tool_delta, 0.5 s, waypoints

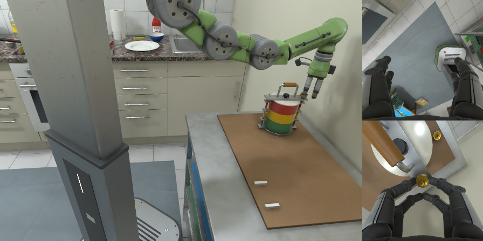R 541 441 873, 0 100 0, 50 0 87, 21, tips 18 -18 147, 18 19 146, -18 7 142, -18 -6 142. L -450 433 1236, 0 100 0, 83 0 -55, 126, tips 18 74 147, 18 -74 147, -18 -74 147, -18 74 147. Base. Camera 629, 2 56 83, 100 -3 0

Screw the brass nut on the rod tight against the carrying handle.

R505514500499499404507t500496499i500503499m500504500r500496500 L500500500 B500500500
